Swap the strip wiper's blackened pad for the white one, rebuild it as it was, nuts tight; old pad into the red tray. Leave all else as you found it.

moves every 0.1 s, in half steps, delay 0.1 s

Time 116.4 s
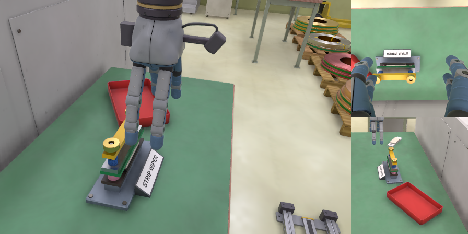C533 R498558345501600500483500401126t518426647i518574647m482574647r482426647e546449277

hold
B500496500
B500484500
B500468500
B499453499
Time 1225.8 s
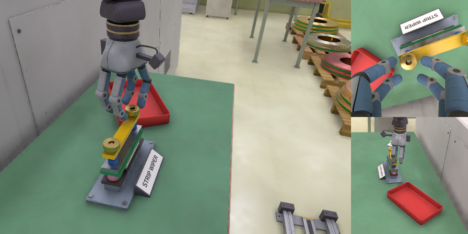C533 R480576378500600500442500418042t519470646i518528646m482523646r482476646e535458325

R517502508498616500500m500502500r500498500
R517502504498616500500
R518500502498616500500
R516500500500616498500
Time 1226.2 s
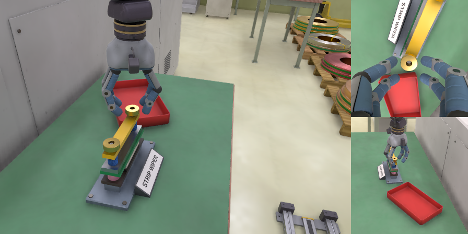C533 R483576380500600500401500486041t519471647i518528647m482527646r482473647e537458326

R518500496500616500500
R515500490500616500500
R513500488498616500500
R508500485498616500500
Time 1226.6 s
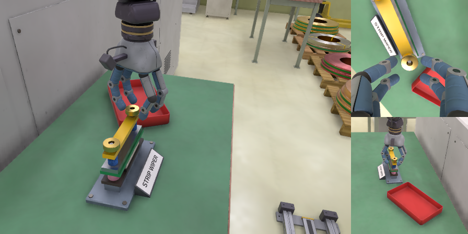C533 R486576379500600500422500562041t519471647i518528647m482528646r482472647e539457325

R508500485498616500500
R504500483500616500500
R500500482500616498500
R498500480498616500500
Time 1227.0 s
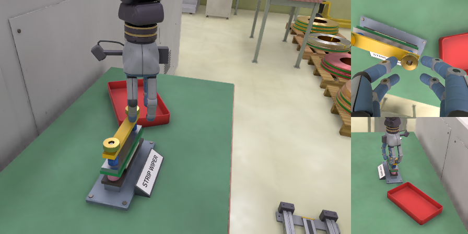C533 R488576376500600500501500600041t519471647i518528647m482528646r482472647e540455322

R494500485498616500500
R490500487498616500500
R486500487500616498500
R485500490500616500500
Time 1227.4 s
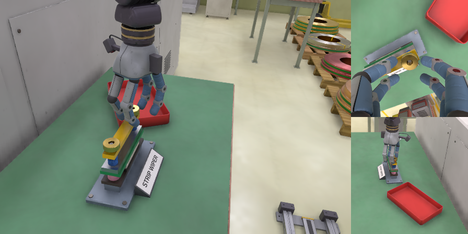C533 R486576373500600500574500568041t519471647i518528647m482528646r482472647e540455321

R483500494500616500500
R484500498498616500500
R482500500498616500500
R482502502498616500500
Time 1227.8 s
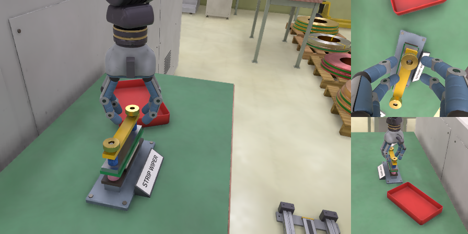C533 R483576371500600500600500493041t519471647i518528647m482528646r482472647e538455321

R486500504500592500500
R494500503500548500500
hold
hold
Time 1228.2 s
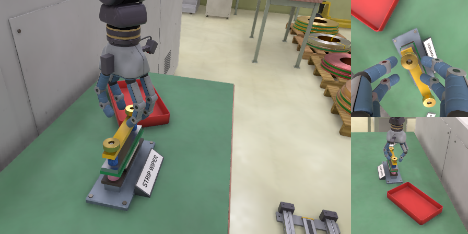C533 R481576372500600500583500445041t519471647i518528647m482528646r482472647e537456321

hold
Rt500504500i500497500m500497500r500504500
Rt500506500i500493500m500493500r500505500
Ri500495500m500496500r500505500
Rt500506500i500495500m500496500r500505500
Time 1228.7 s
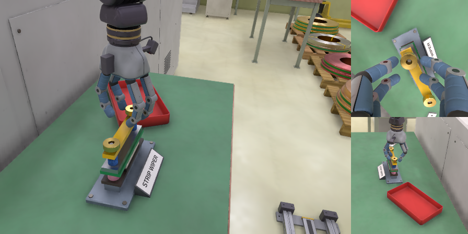C533 R481576372500600500583500445033t519476647i518524647m482524646r482476647e537456321

Rt500505500i500495500m500496500r500505500
Rt500502500m500496500
Rt500503498i500497499m500498499r500503499
Rt500508497i500491497m500493498r500508497
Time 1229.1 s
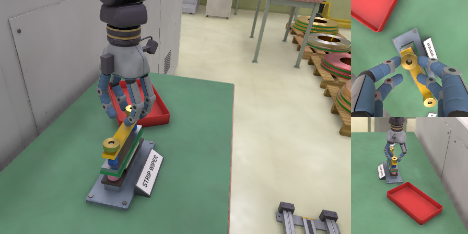C533 R481576372500600500583500445027t519478647i518521647m482520646r482481647e537456321

Rt500512496i500485495m500488496r500513495
Rt500513496i500484494m500487495r500513495
R500500500500496500500t500514495i500483494m500490496r500510496
R502500500500486500500
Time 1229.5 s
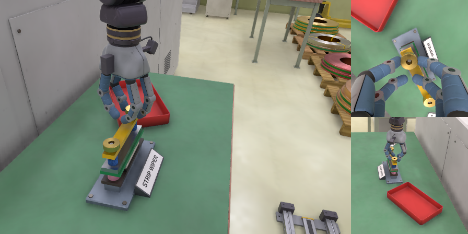C533 R481576372500600500583500445024t519480647i518520646m482510643r482491642e537456321

R504500498500470500500t500513496m500498500r500502500
R508500497500450500500t500512496i500484494r500501500
R512500497500426500500t499511496i500485495m500499500
R516500498502402500500t499510497i500486496m500501501r500499501
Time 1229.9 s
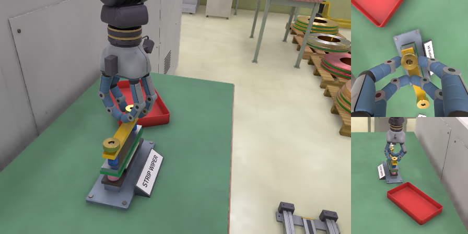C533 R482576372500600500595500468024t520480647i518520646m482508642r482494642e538456321

R516498500502388500500t499509497i500488496m500503501r500497501
R518500502500382500500t499508497i500489496m500503501
R517500506500380500500t499506498i500492498m500505502r500495502
R513500511502380500500
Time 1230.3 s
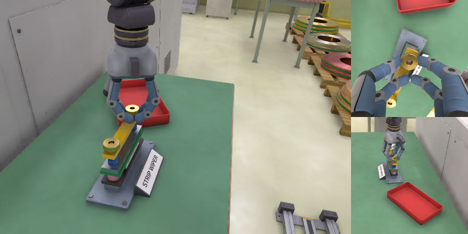C533 R485576372500600500590500544025t519480647i518521646m482510643r482491643e539455321

R512498513502382500500t499508497i500488496m500501500r500499500
R508500515500382502500i500487496m500498499r500502499
R506500517500380500500
R502500518502380500500
